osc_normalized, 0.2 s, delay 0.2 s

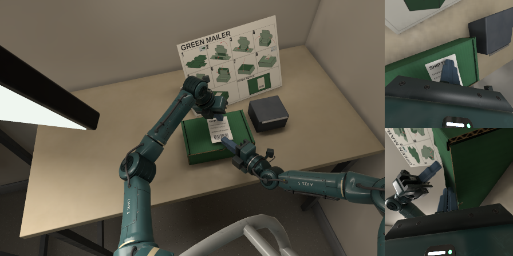R 547 150 89, 56 81 -17, -14 -10 -98, 0. L 638 189 98, 22 -34 -91, -8 -94 33, 0. Base. Camera 69 82 857, 54 21 -82, 27 -96 -7

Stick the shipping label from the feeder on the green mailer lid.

[-0.012, -0.015, 0.021, 0.000, 0.000, 0.000, 0.82, 0.001, 0.004, -0.002, 0.000, 0.000, 0.000, 1.00, 0.000, 0.000, 0.000]
